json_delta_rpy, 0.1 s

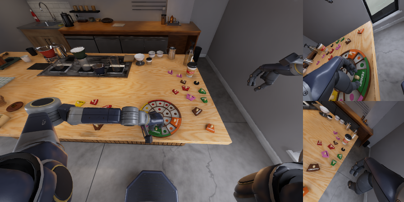R 484 -463 1221, 0 0 -100, 100 0 0, 20, tips 15 29 124, 24 64 125, 6 64 125, -10 40 66, -21 39 60. L 372 -17 994, 5 -2 -100, -51 86 -4, 23, tips 15 -26 125, 24 -64 125, 6 -64 126, -10 -41 65, -21 -39 59. Base. Camera 111 1 1531, 65 2 -76, 3 -100 0

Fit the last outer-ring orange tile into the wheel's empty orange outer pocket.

{"left": {"position": {"x": 0.4, "y": -3.9, "z": 7.6}, "rotation": {"roll": 0.0, "pitch": 0.0, "yaw": -0.2}, "grip": 0.22}}
